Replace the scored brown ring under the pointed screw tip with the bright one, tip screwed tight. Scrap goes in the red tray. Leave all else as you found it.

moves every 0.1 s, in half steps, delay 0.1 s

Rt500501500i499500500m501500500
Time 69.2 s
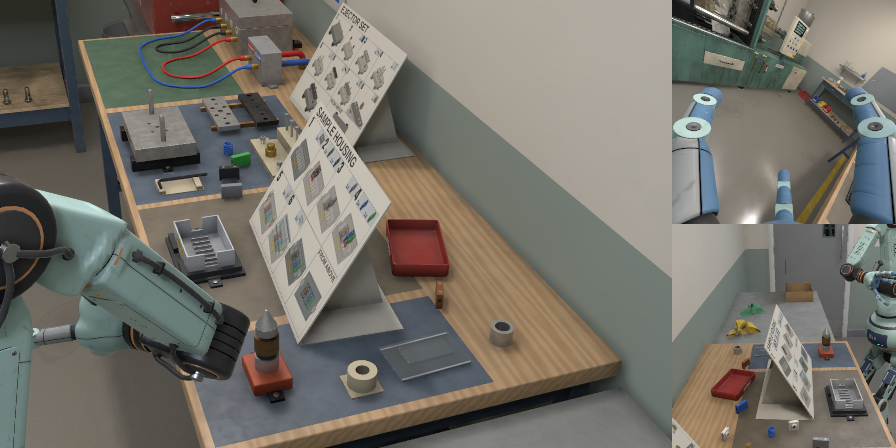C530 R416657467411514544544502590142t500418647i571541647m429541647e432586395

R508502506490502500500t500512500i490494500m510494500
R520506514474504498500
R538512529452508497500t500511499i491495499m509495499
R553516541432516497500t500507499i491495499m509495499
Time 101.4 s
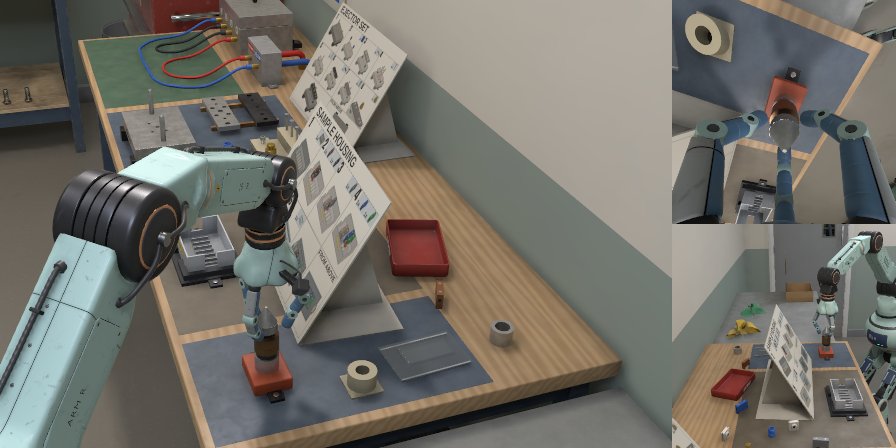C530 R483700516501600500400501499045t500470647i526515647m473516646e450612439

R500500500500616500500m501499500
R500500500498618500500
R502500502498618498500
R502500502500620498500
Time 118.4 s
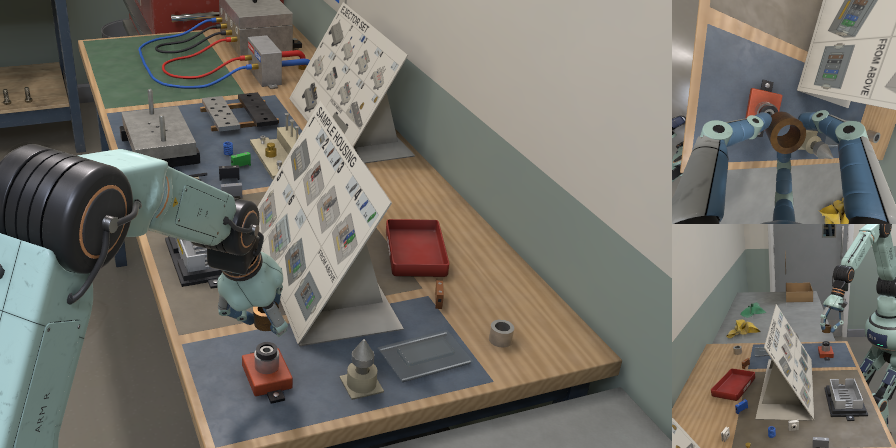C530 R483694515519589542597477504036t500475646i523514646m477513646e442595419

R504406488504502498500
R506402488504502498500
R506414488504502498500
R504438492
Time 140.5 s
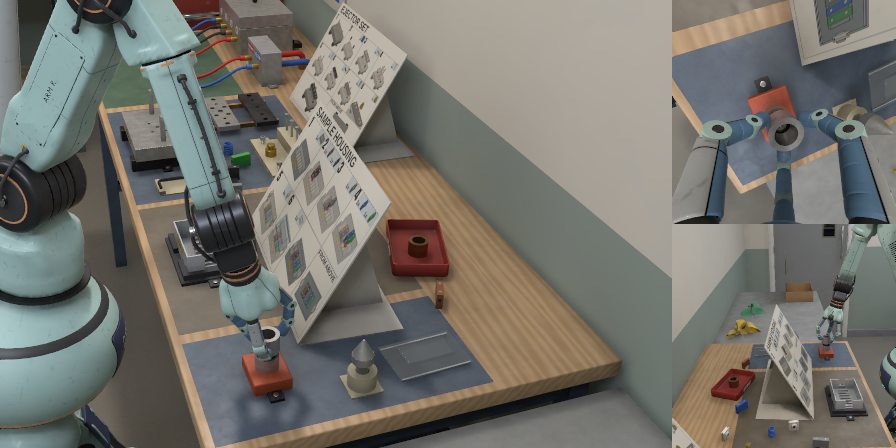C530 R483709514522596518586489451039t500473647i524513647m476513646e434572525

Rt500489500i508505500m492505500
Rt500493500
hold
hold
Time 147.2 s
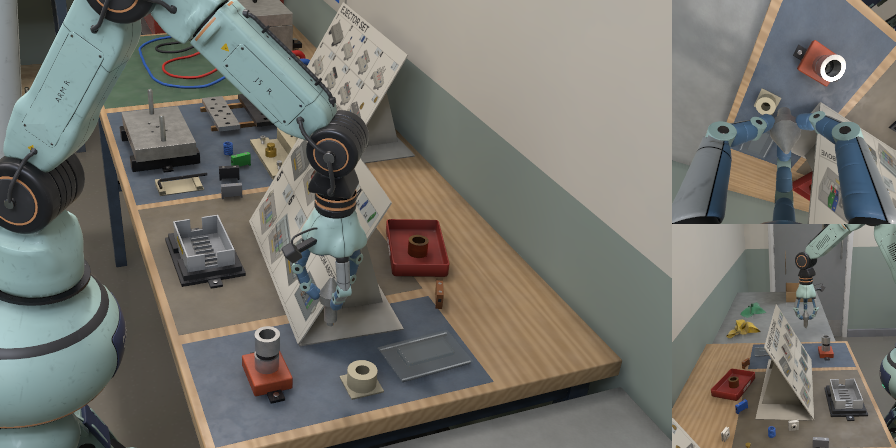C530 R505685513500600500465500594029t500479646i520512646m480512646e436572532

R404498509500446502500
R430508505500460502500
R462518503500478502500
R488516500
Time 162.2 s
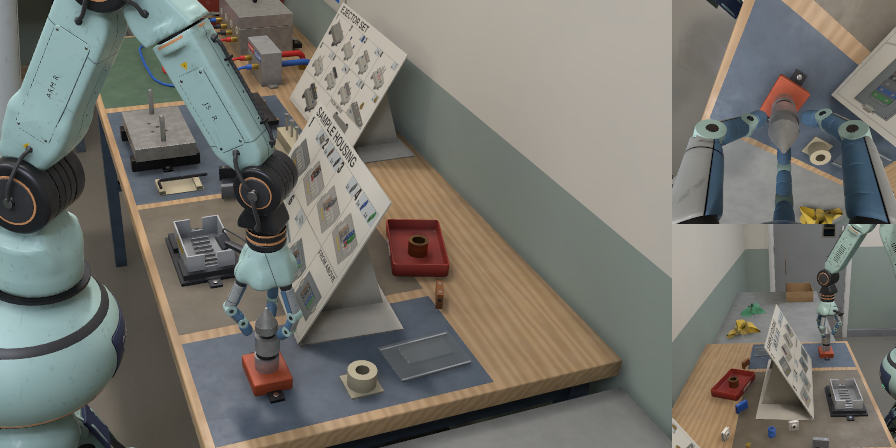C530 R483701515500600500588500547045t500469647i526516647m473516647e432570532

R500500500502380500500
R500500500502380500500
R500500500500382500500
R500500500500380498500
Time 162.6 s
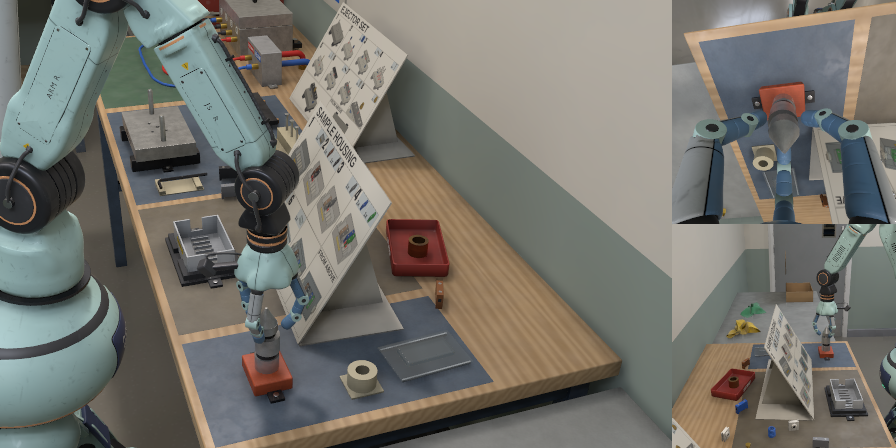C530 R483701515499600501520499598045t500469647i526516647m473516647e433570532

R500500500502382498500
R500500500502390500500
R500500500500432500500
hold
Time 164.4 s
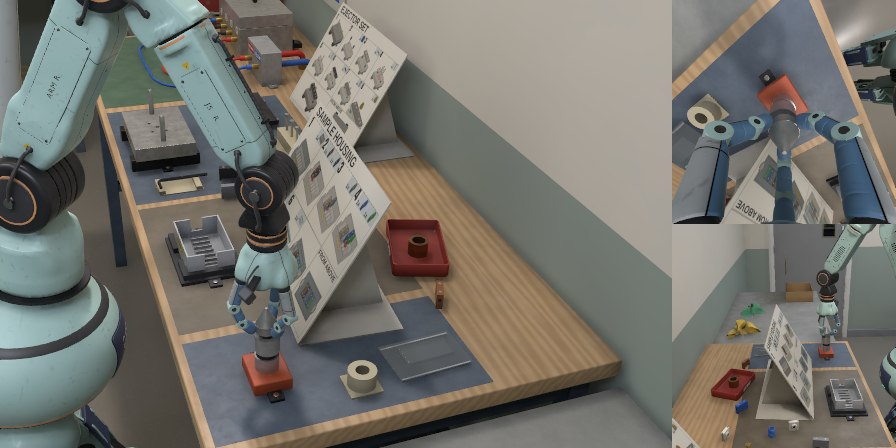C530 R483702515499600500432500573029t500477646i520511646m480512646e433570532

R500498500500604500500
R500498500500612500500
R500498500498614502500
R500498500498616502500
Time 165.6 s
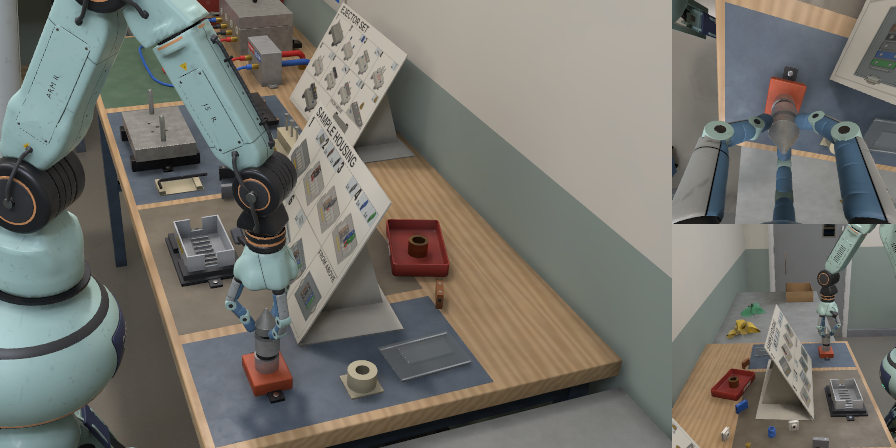C530 R483702515501600500600499493029t500477646i520511646m480512646e432570532

R500498500500616502500
R500498500500616502500
R500498500498616500500
R500498500498614500500
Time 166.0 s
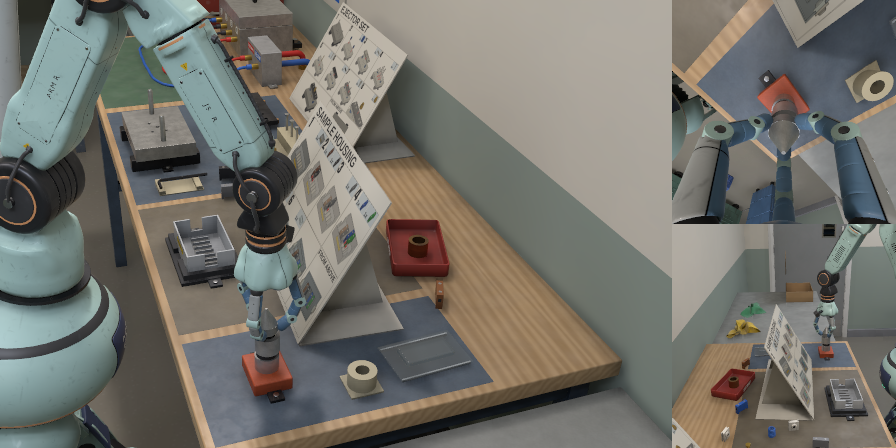C530 R483702515500600500558500419029t500477646i519511646m480511646e432570532

R500498500500616500500
R500498500500616500500
R500498500498614500500i473483483
R500498500498616500500
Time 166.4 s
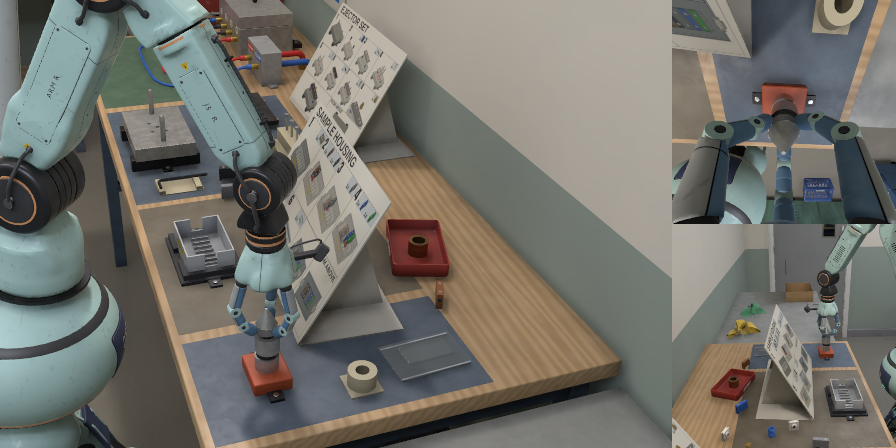C530 R483702515501600500476500403029t500477646i519511646m480511646e432570532

R500498500500614500500
R500498500500616500500
R500498500500590500500
R500498500500542500500
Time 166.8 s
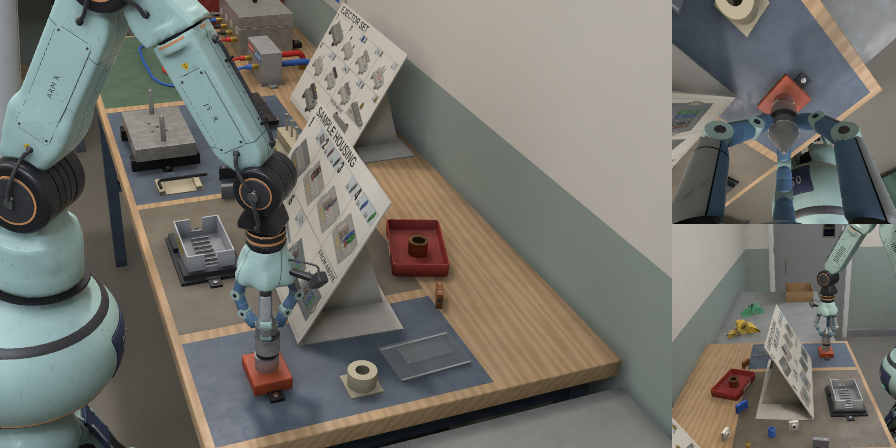C530 R483702515500600500410500457029t500477646i520511646m480511646e433570532

hold
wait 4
R500496500
Ri473483482m526482482
hold
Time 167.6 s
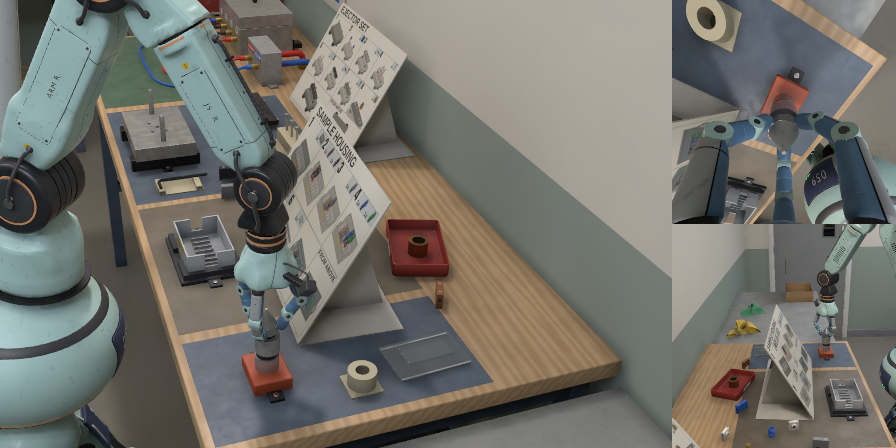C530 R483702515500600500403500474029t500477646i520511646m480511646e433570532

hold
Rt500512495i486491493m514490493
R500496500500498500500t500501500i499500500m501500500
R500496500500494500500t500498500i502501500m498501500
R500498500500486500500t500496500i503502500m497502500
R500498500500464500500t500494499i505503499m495503499
R500500500500438500500t500494500i506503500m495503500
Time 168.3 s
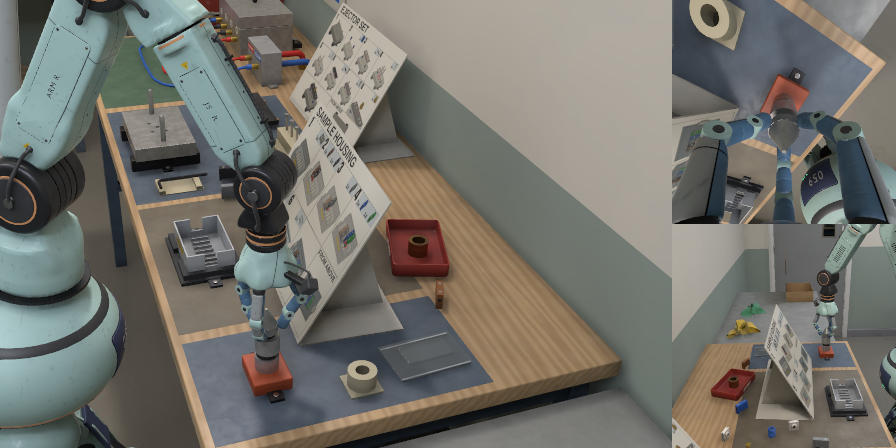C530 R483702515500600499405500469035t500475646i522513647m478513647e432570532

R498500500502412502500t500497500i504502500m497502500
R498500500502392502500
R500500500502384500500
R500500500502382498500
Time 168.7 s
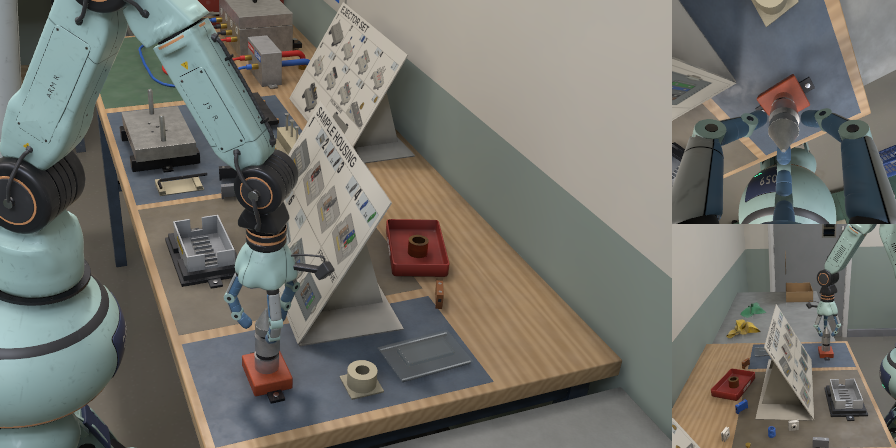C530 R483701515500600500441500419045t500470646i526515646m474515646e432570532

R500500500502380500500
R500500500500380500500
R500500500502380500500
R500500500502384500500
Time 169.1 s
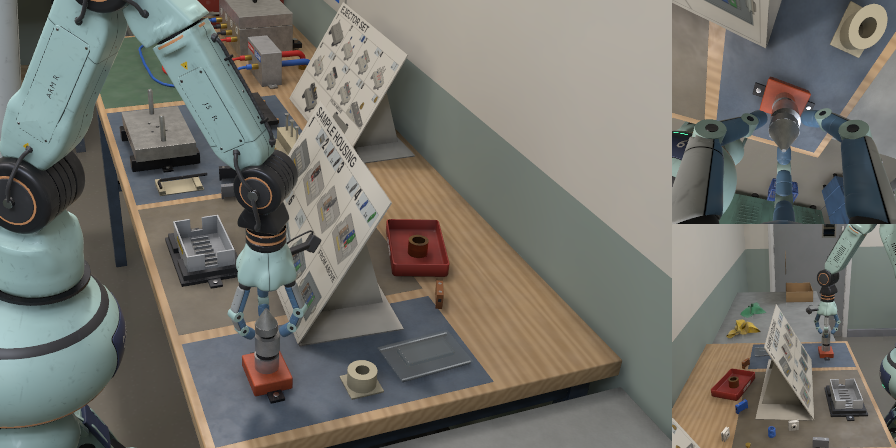C530 R483702515500600500527500404045t500470646i526515646m474515646e432570532

R500500500502380500500
R500500500502380500500
R500500500502382500500
R500500500500384500500
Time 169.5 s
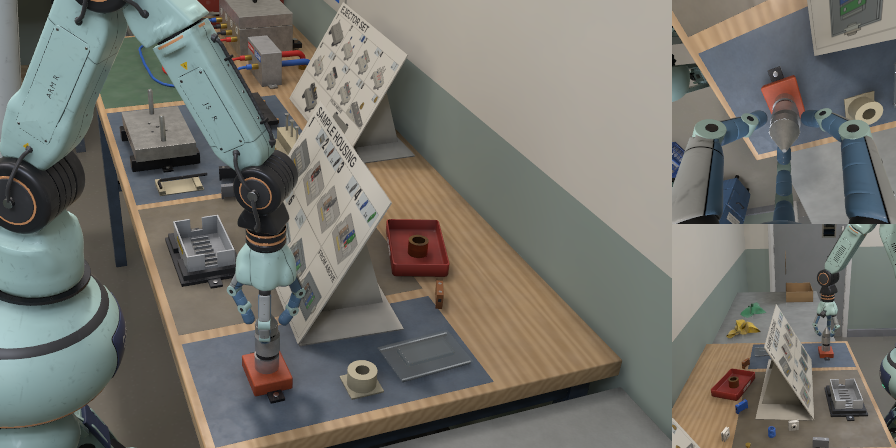C530 R483701515500600500592500461045t500470646i526515646m474515646e432570532

R500500500500384500500
R500500500502380500500
R500500500502382500500
R502500500502380500500
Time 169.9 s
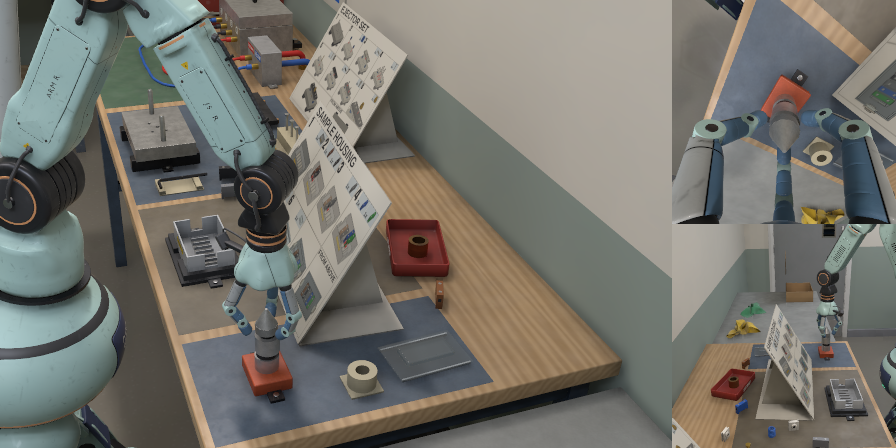C530 R483702515499600500589501546045t500470646i526515646m474515646e432570532

R502500500502380500500
R500500500500384500500
R500500500500382500500
R500500500502380500500
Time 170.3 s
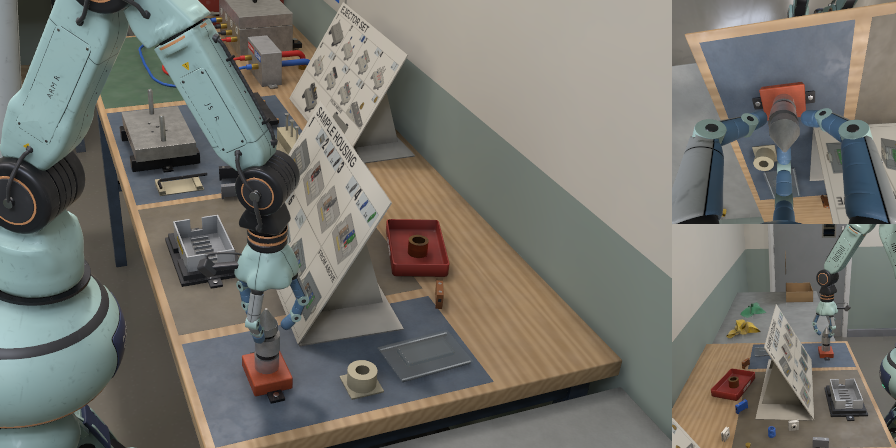C530 R483702515499600500520500598045t500470646i526515646m474515646e433570532

R500500500502382500500
R500500500502390500500
R500500500500428500500
hold
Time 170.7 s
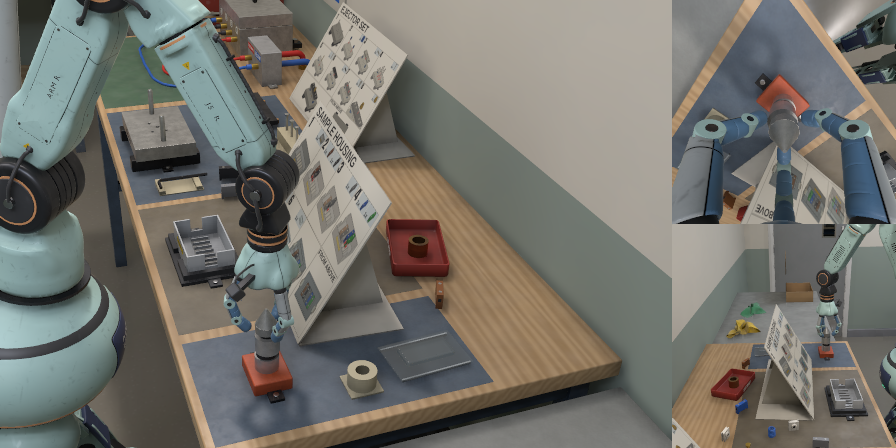C530 R483702515499600500438500578045t500470646i526515646m474515646e433570532

hold
hold
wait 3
R500502500
hold
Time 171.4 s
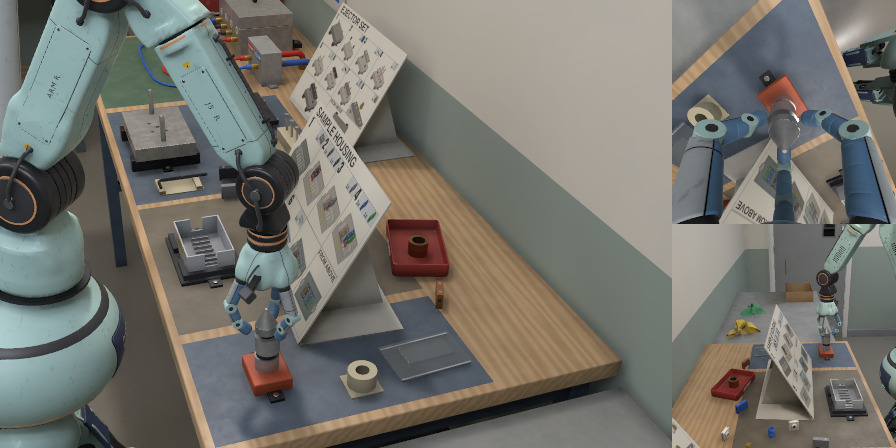C530 R483702515499600499430500571045t500470646i526515646m474515646e433570532

hold
hold
Rt500504500i496498500m504498500
hold
Ri496498500m504498500
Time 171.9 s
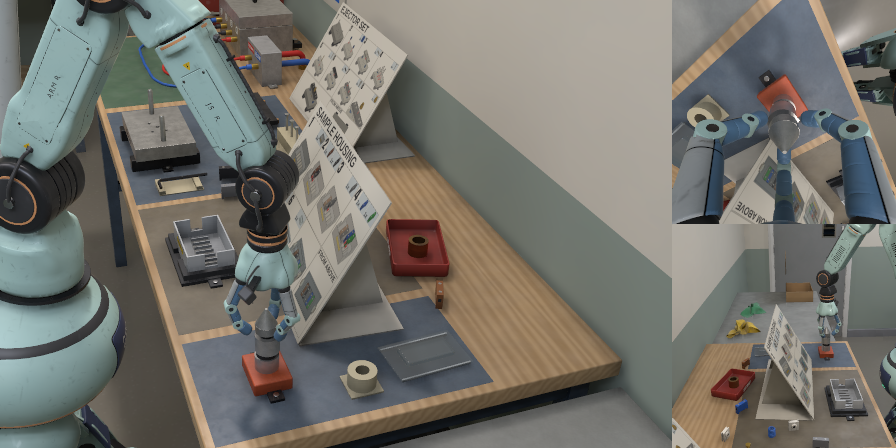C530 R483702515499600499430500571042t500472646i525515646m475514646e433571532

Rt500504500i496498500m504498500
Ri496498500m504498500
Rt500504500i496498500m504498500
Rt500499500i500499500m501499500
Rt500508497i489493495m511493495
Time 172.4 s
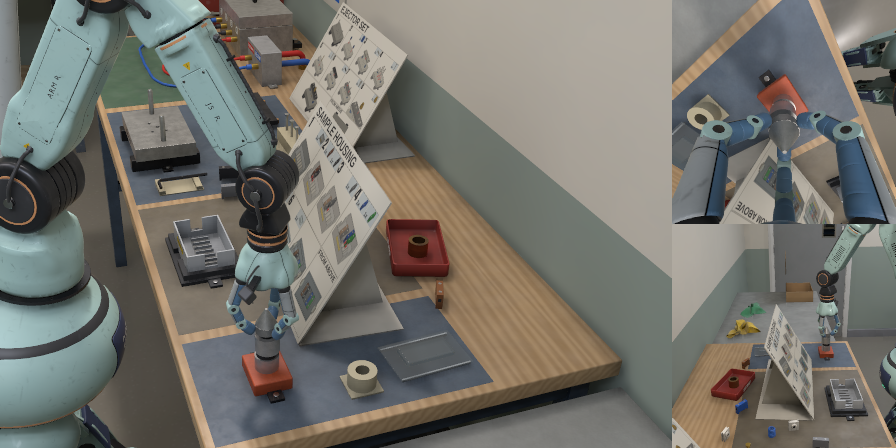C530 R483702515499600499430500571034t500475646i521512647m479513647e433571532

Rt500517492i479487487m522487487
Rt500523489i472484482m529483481
R500500500500526500500t500519491i475486486m525486485
R500498500500572500500t500514494i481489490m520489490
R500498500500602500500
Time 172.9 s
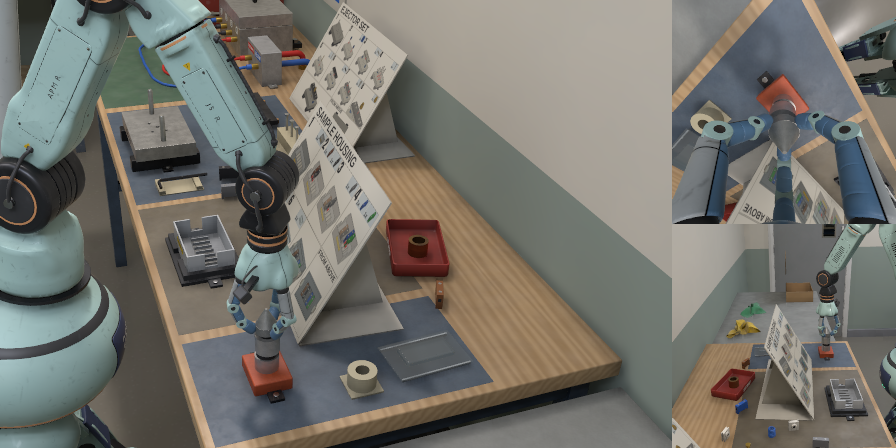C530 R483702515499600500450500586030t500477646i520511646m480512646e433571532

R500498500500614500500t500516493i479489489m521488489
R500498500500618500500t500518491i476488486m523486486
R500498500500616502500t500520490i474486484m526484484
R500498500500614502500t500521490i472486483m527483483
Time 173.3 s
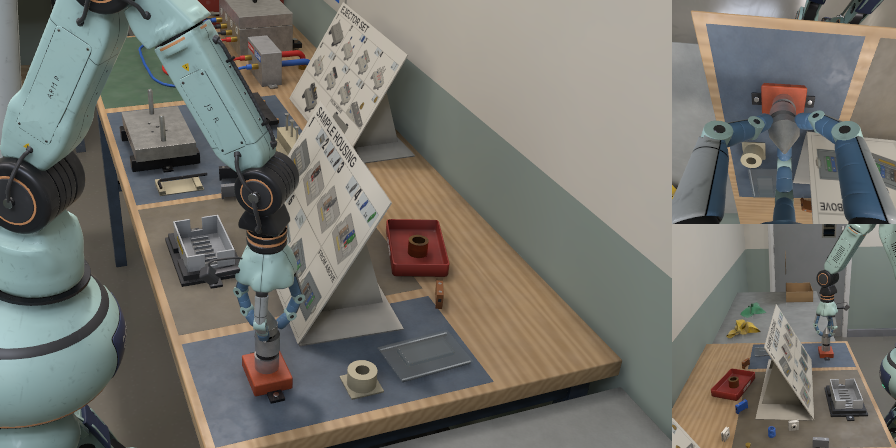C530 R483702515499600501522499597030t500477646i520511646m480512646e433571532

R500498500500618500500
R500498500500614500500
R500498500500616502500
R500498500500616502500
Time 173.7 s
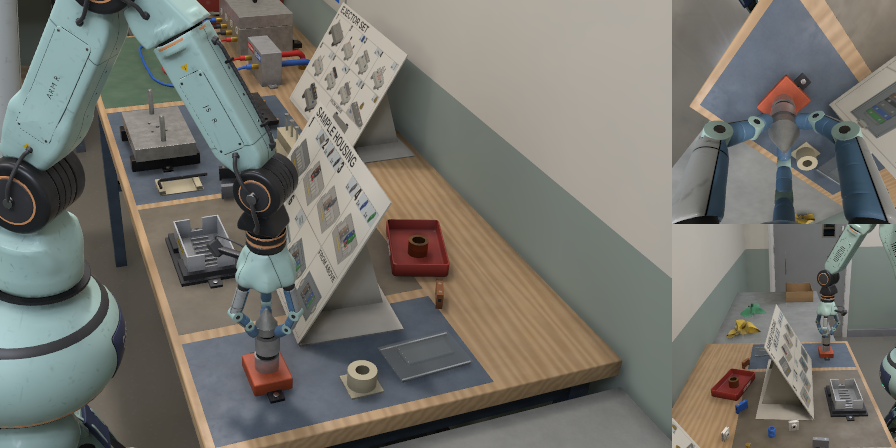C530 R483702515500600502589499545029t500477646i520511646m480511646e433571532

R500498500498616500500
R500498500498614500500
R500498500500614500500
R500498500500616500500
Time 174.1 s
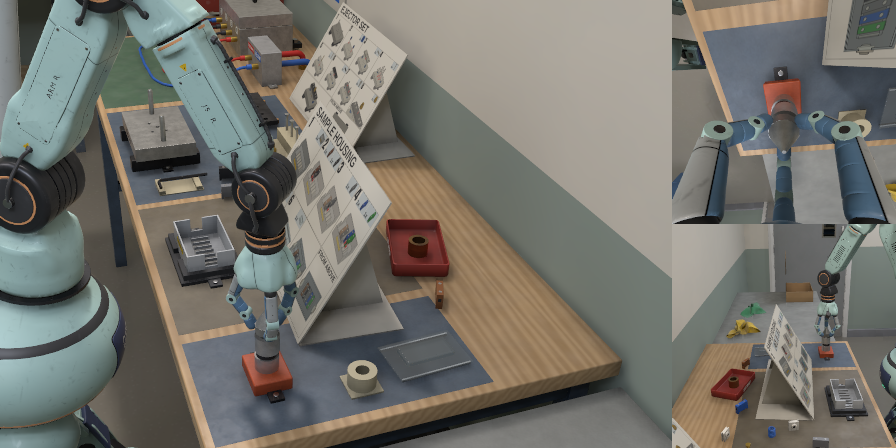C530 R483702515501600501592500461029t500477646i520511646m480511646e433570532

R500498500500616502500
R500498500500614502500
R500498500500614500500
R500498500500616500500
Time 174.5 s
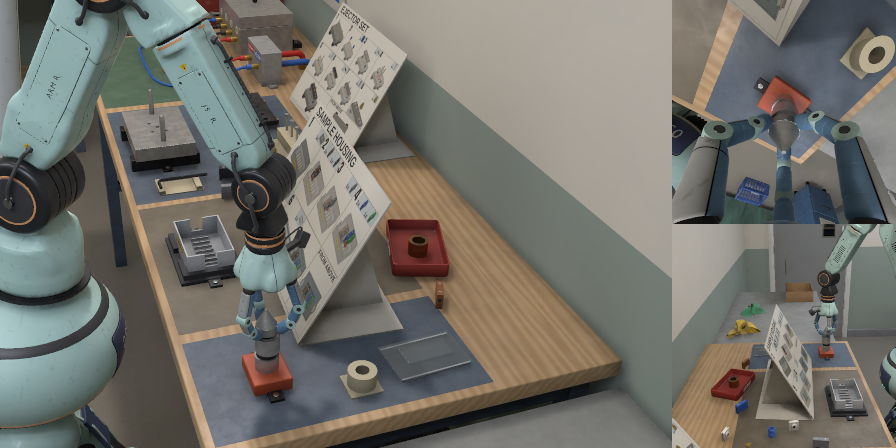C530 R483702515501600501529500404029t500477646i520511646m480511646e432570532

R500498500500616500500
R500498500500616502500
R500498500500614502500
R500498500498614500500
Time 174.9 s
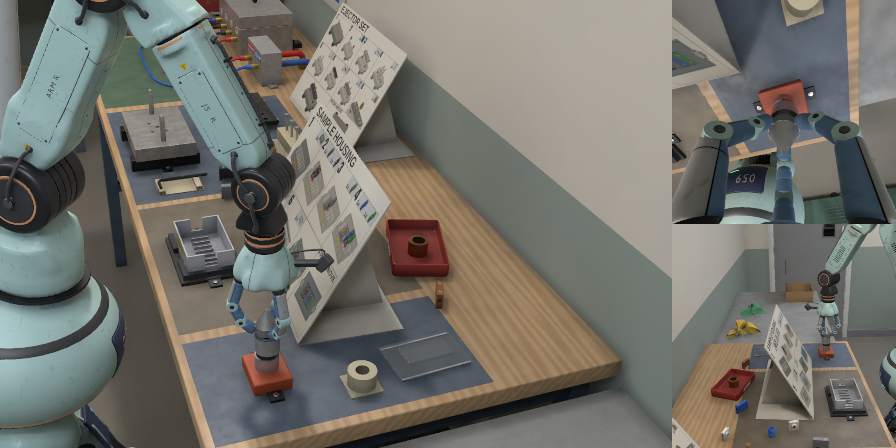C530 R483702515501600500445501417029t500477646i520511646m480511646e432570532

R500498500498614500500
R500498500500590500500
R500498500500546500500
Rt500519491i476488486m524486485
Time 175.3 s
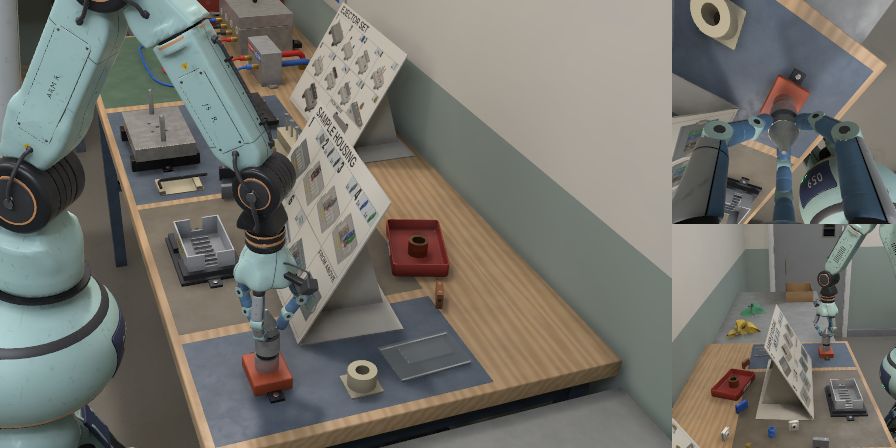C530 R483702515501600499404501473029t500477646i519511646m480511646e432570532

Rt500515493i481491490m519489489
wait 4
R498496500
hold
hold
Rt500508497i490495496m510494495
R500496500500498500500t500499500i499500500m501500500
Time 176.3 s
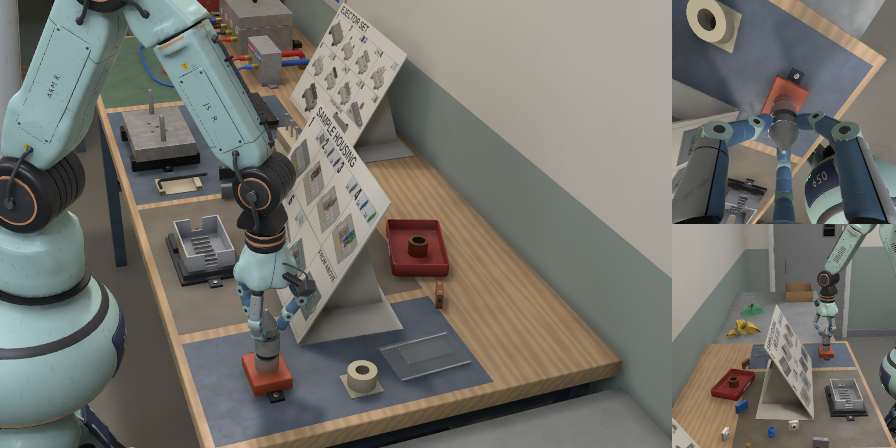C530 R483702515501600499403501475030t500477646i520511646m480511646e432570532

R500496500500492500500t500498500i502501500m498501500
R500498500502484500500t500496500i503502500m497502500
R500500500502464500500t500496500i504502500m497502500
R500500500500440500500
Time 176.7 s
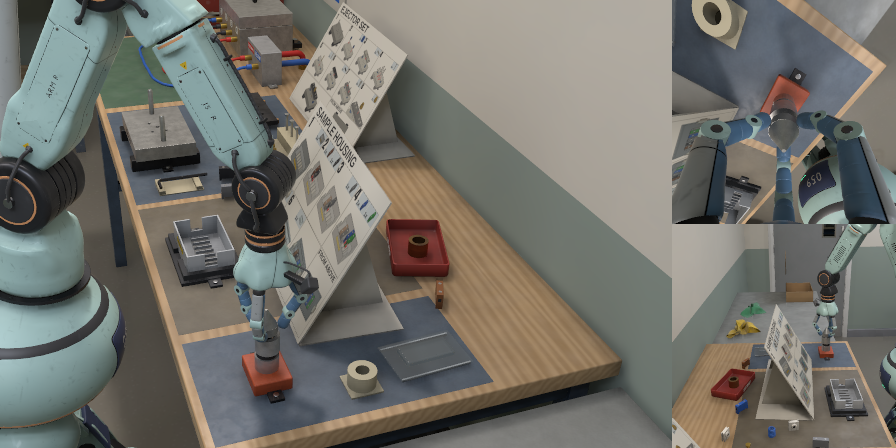C530 R483702515501600500406501465036t500474646i522513646m477513646e432570532

R500500500500412500500m497502500
R500500500502392500500t500499500i502501500
R500500500502384500500t500499500
R500500500502382498500
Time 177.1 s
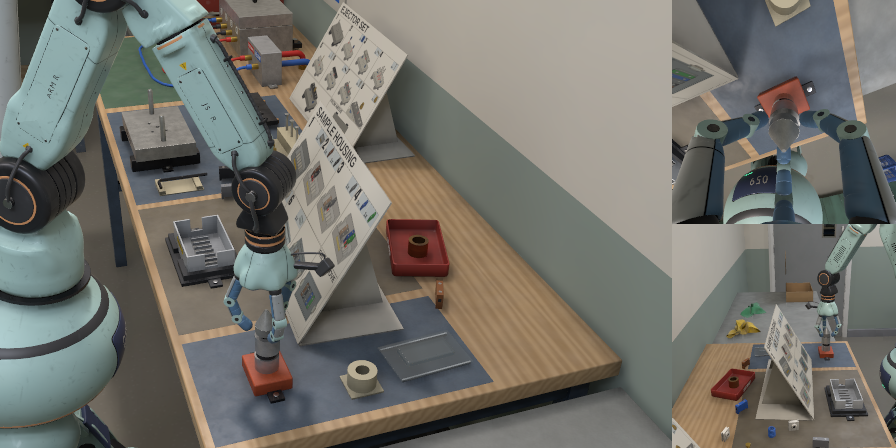C530 R483702515501600500450501413043t500471646i525515647m474515647e432570532

R500500500502380498500t500499500
R500500498502380498500
R500500498502380500500i501500500
R500500500500384500500
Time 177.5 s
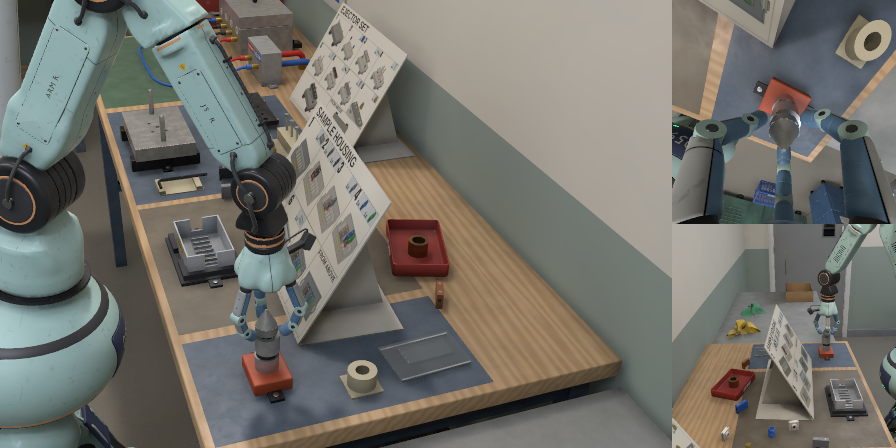C530 R483702515501600502537501407044t500470646i526515647m474515647e432570532

R500500500500382498500
R500500500502382500500
R500500500502382500500
R500500500502382500500
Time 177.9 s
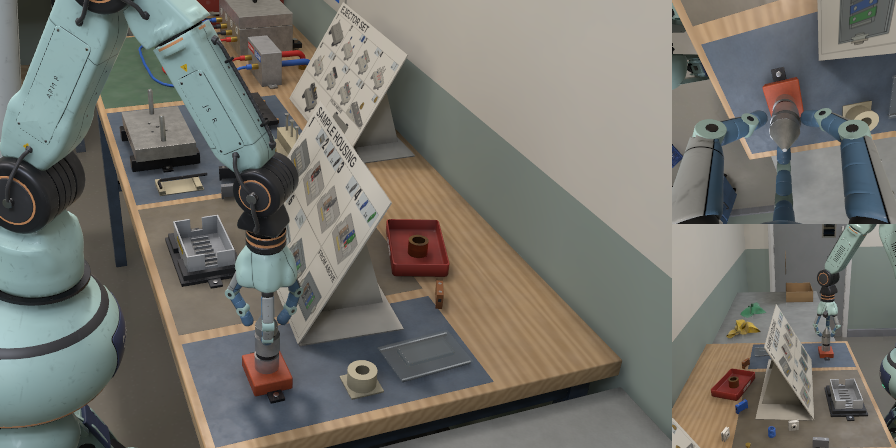C530 R483702515499600502595501469045t500470646i527515647m474515647e433571532

R500500500502380498500
R502500500502382498500
R500500500500382500500
R500500500500382500500
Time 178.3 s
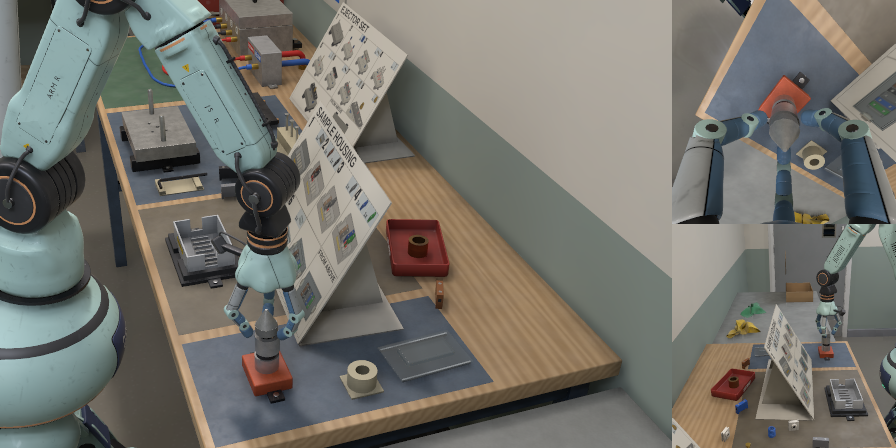C530 R483702515498600501583500556045t500470646i527515647m474515647e433571531

R500500502502382500500
R500500502502380500500
R500500500502382498500
R500500500502382498500
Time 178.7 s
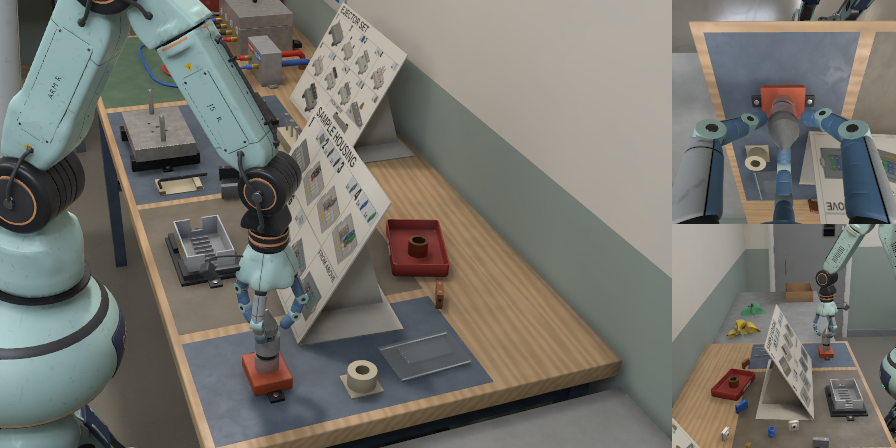C530 R483702515498600500509500600045t500470646i527515647m474515647e433571532

R500500500500380498500
R500500500500390498500
R500500500500432500500
hold
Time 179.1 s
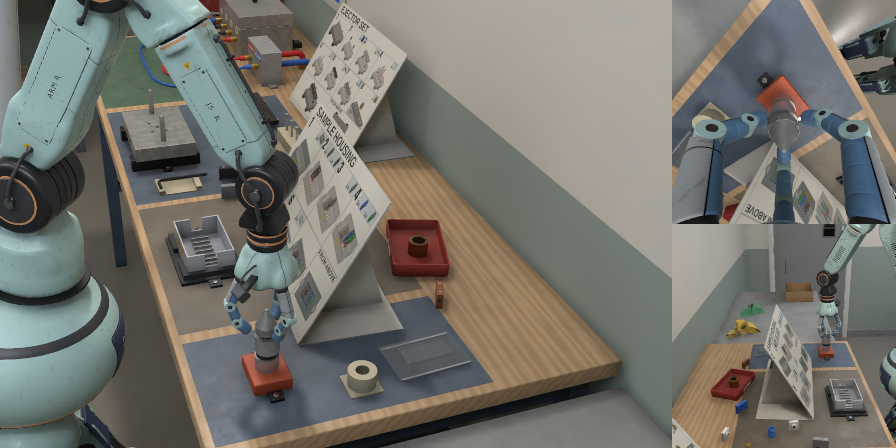C530 R483702515499600499433500574045t500470646i527515647m474515647e433570532

hold
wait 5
Rt500504500i496498500m504498500
hold
Ri496498500m504498500
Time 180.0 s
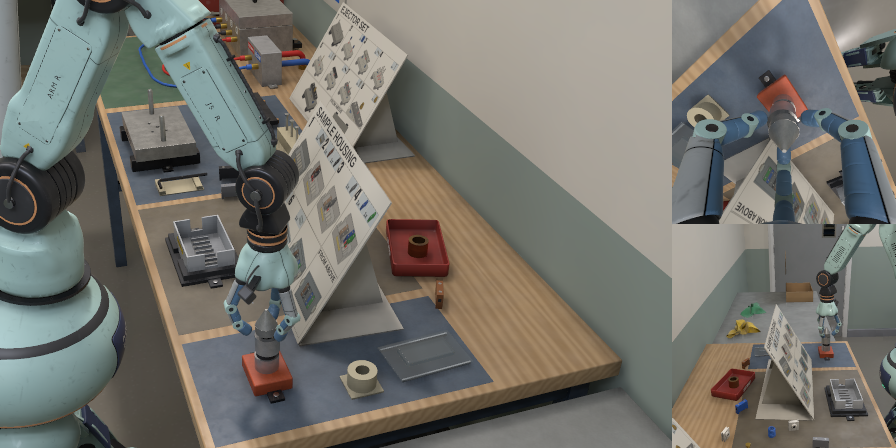C530 R483702515499600499430500571044t500470646i526515647m474515647e433571532

Rt500504500i496498500m504498500
Rt500504500i496498500m504498500
Ri496498500m504498500
Rt500501500i498499499m502499499
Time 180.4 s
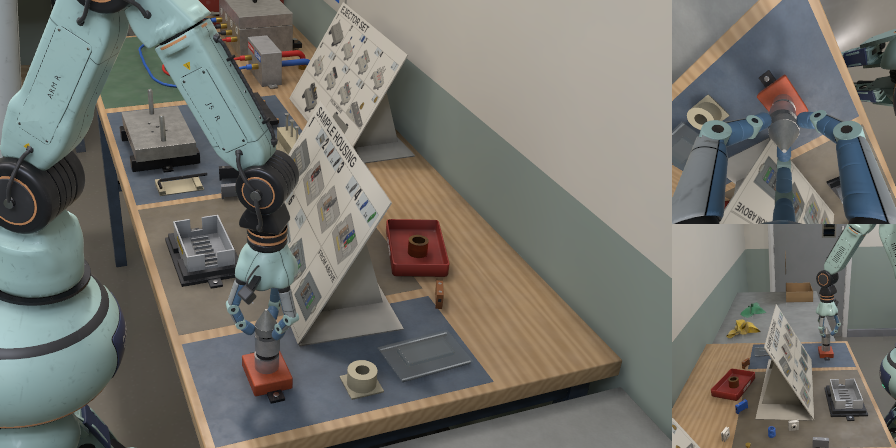C530 R483702515499600499430500571033t500476646i521512647m479512647e433571532

Rt500508496i488493494m512493494
R500502500t500517492i478487487m523487487
Rt500523488i471484481m529483481
R500500500500526500500t500522489i472484482m528484482
R500500500500572500500i473485483
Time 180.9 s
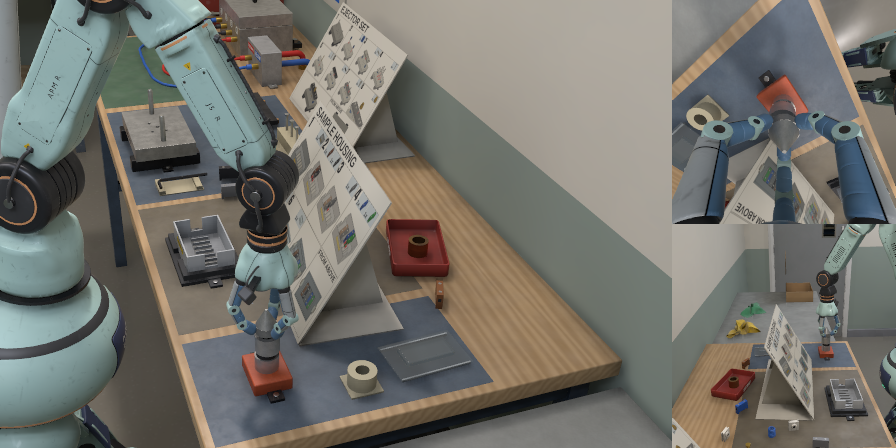C530 R483702515499600499432500573029t500477645i520511646m480512646e433571532

R500500500500606500500
R500500500500616502500
R500500500500618502500
R500500500498618500500
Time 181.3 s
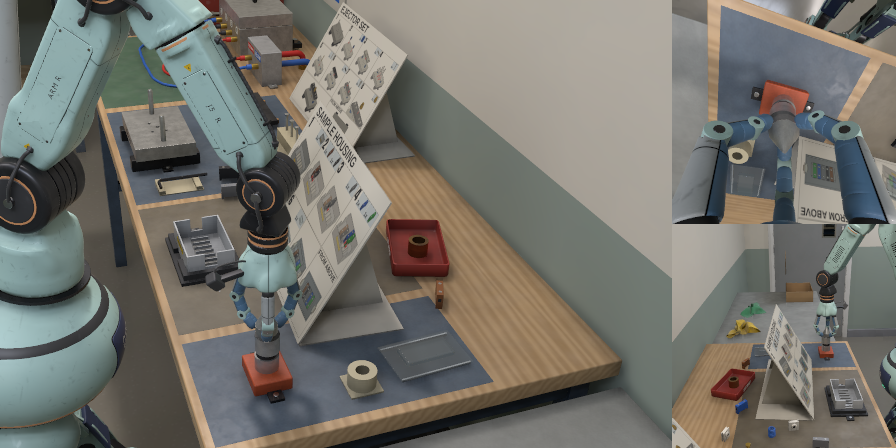C530 R483702515498600500502500600029t500477645i520511646m481512646e433571532

R500500500498620500500
R500500500500618502500
R500500500500618502500i472486483m526483483
R500500500498618500500
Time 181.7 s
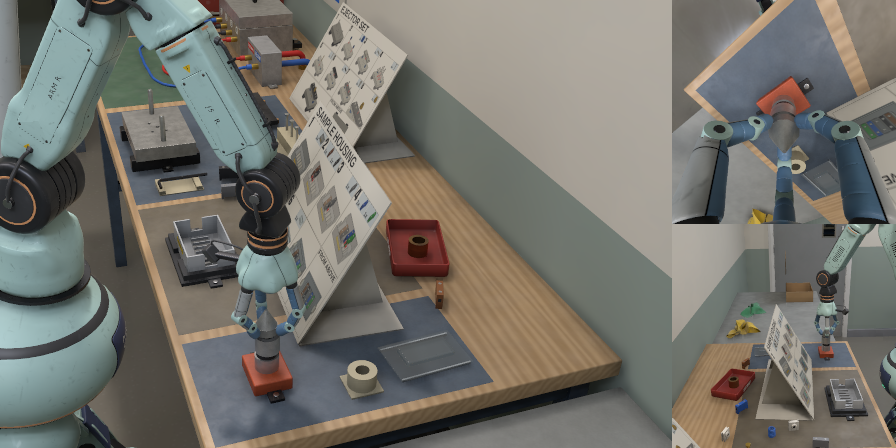C530 R483702515499600501579500561029t500477645i520511646m481512646e433571532

R500500500498620500500
R500500500500620500500
R500500498500618500500
R500500498500616502500
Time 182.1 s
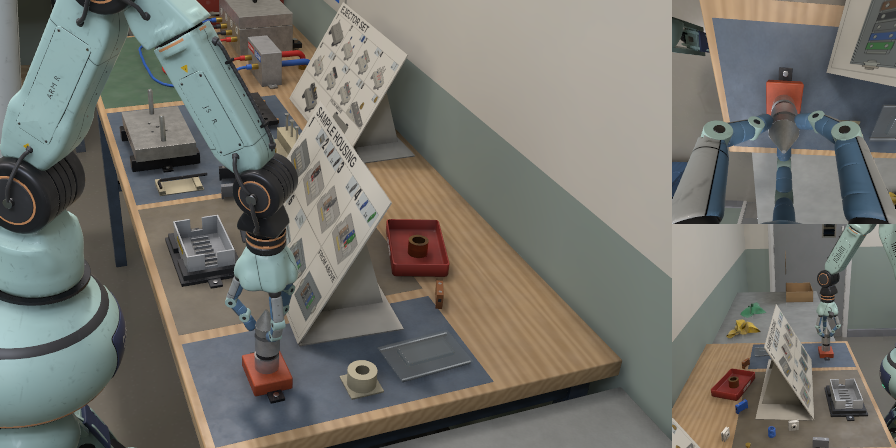C530 R483702515500600502597500476029t500477645i520511646m480512646e433571532

R500500500500614502500
R500500500498608500500
R498500500498596500500
R498500500500582500500
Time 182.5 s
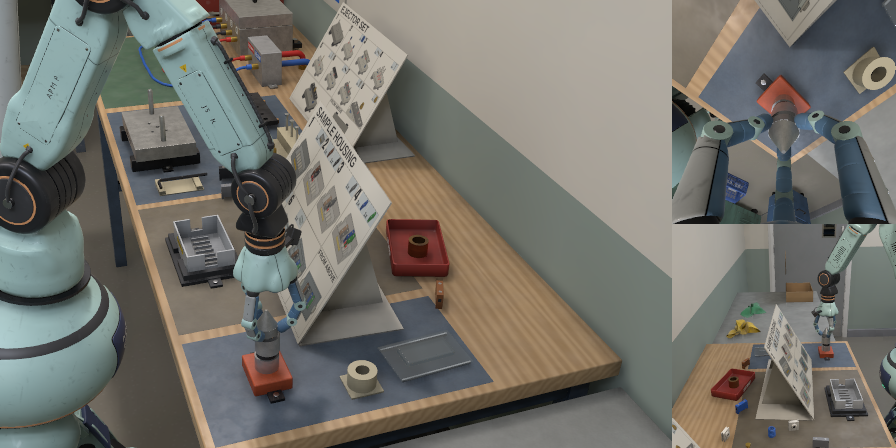C530 R483702515501600501549500413029t500477645i520511646m480511646e433570532

R500500500500572500500
R500500500500562502500
R500500500500554502500
R500500500500546500500
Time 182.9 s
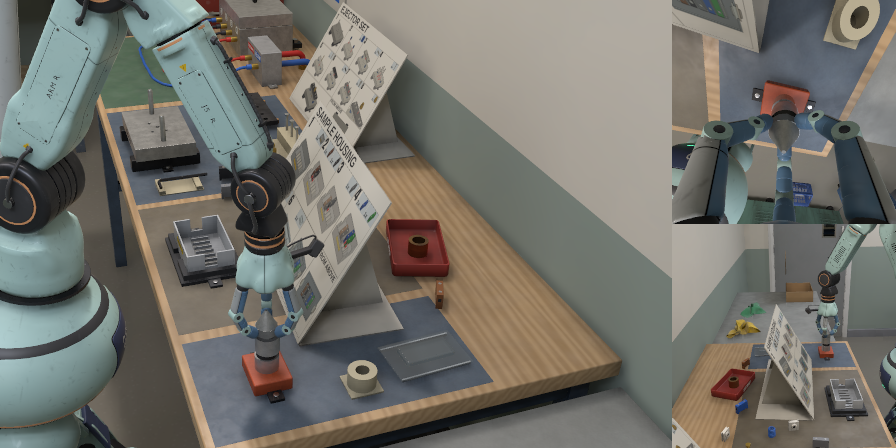C530 R483702515501600501499501400029t500477645i520510646m481512646e433570532

R500500500500542500500i471488483m526482483
R500500500500540500500
R500500500500538500500i470489483m524480483
R500500500500534500500
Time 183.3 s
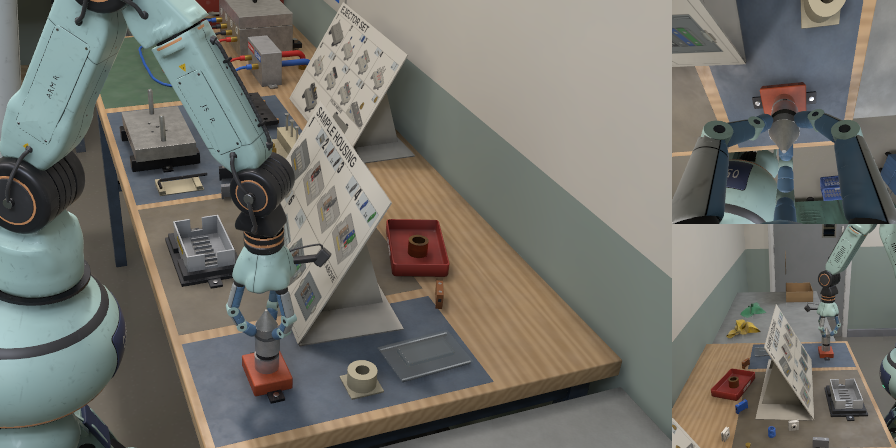C530 R483702515502600500468501405029t500477645i521509646m483513646e432570532

R502500498500532500500i469490483m522479484
R502500498500530500500
R502500500500530500500
R502500498500530502500i468492483m521477484
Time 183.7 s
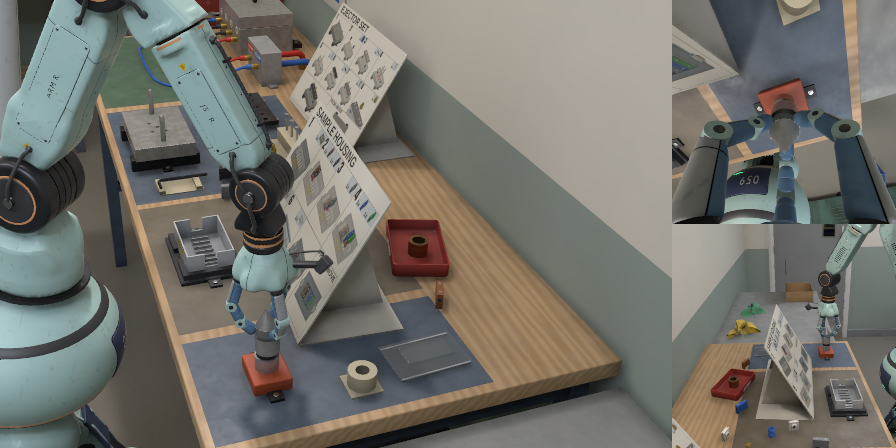C530 R482703515502600500446501416029t500477645i523508646m484515645e432570532

R502500498500524502500i467494483m519475484
Ri466495482
Ri466496483m519472483
hold
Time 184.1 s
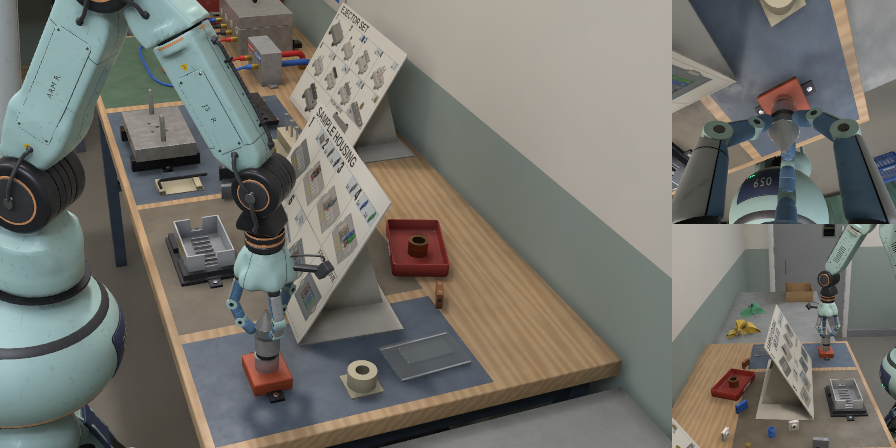C530 R483703515501600500438501422029t500477645i522506645m484516646e433570532

Ri466498483m518471482
Rt500511496i482497493m511485493
Rt500501500i500499500m501500500
Rt500498500i502501500m498501500
Rt500496500i503503500m497502500
Rt500489500i508508500m488504500
Rt500483500i513512500m483505500
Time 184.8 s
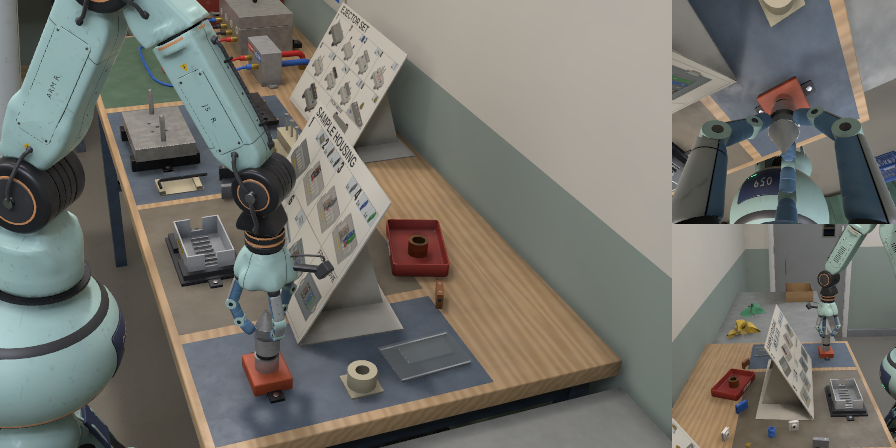C530 R483702515501600500437501422036t500474646i525508646m481518646e433570532

Rt500489500i509510500m486502500
Rt500495500i505507500m492500500
hold
Ri500501501
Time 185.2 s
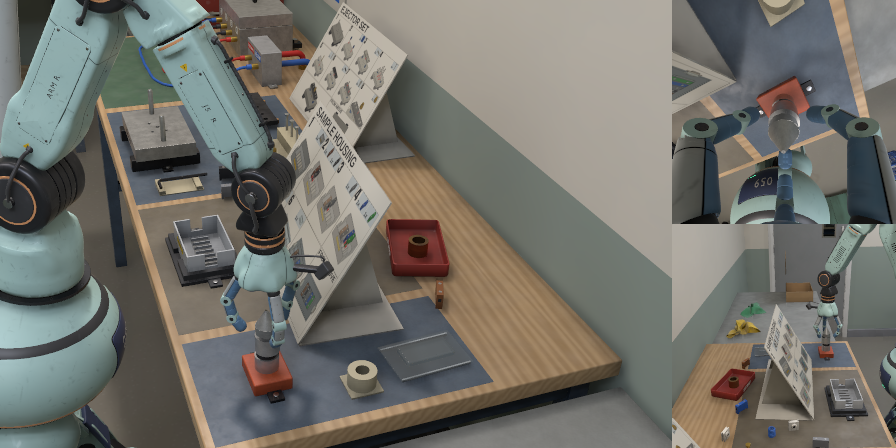C530 R483703515501600500437501422062t500461646i534518646m467520646e433570532

R500494500
R500480500
R500462500i499500500
R500446500
